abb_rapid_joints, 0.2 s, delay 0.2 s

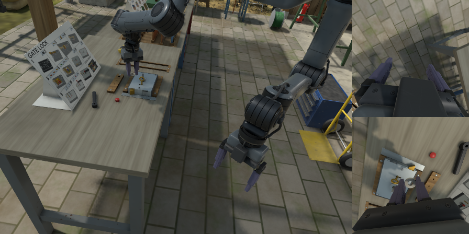R joints 47 -14 107 99 69 -45 -62, 210 -468 125, 0 0 -100, 94 -35 0, 29. L joints -5 0 1 106 2 -91 -3, 440 253 216, 18 0 -98, 0 -100 0, 94. Torso joints 737. Base. Camera 892 382 761, -60 -48 -64, -68 73 10
T_ROB_R: MoveAbsJ [47.1,-13.9,106.6,98.9,68.5,-45.5,-61.8], vmax, fine, tool0;
T_ROB_R: g_MoveTo 28.7;
T_ROB_L: MoveAbsJ [-4.7,-0.3,0.8,106.2,2.3,-91.5,-3.1], vmax, fine, tool0;
T_ROB_L: g_MoveTo 94.0;
Set_torso [736.9];
Set_base [0.0,0.0,0.0];

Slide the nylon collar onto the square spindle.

T_ROB_R: MoveAbsJ [39.6,-9.9,109.4,100.0,70.4,-53.7,-92.9], vmax, fine, tool0;
T_ROB_R: g_MoveTo 0.0;
T_ROB_L: MoveAbsJ [-4.6,-0.3,0.8,106.3,2.3,-91.6,-3.1], vmax, fine, tool0;
Set_torso [736.1];
Set_base [-0.1,-0.1,0.0];
